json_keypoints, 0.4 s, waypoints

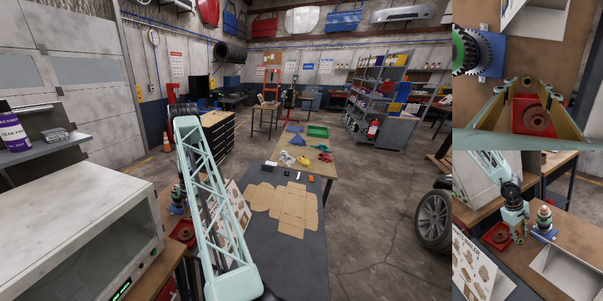R 614 -611 65, 0 0 -100, -100 0 0, 56. Camera 16 126 989, 36 -83 -43, -92 -40 0
{"arm": {"points": [614.2, -611.3, 184.8, 652.3, -611.6, 64.8, 576.2, -611.4, 64.8]}}

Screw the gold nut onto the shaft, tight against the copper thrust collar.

{"arm": {"points": [614.6, -611.5, 147.5, 652.6, -611.8, 27.5, 576.6, -611.6, 27.5]}}
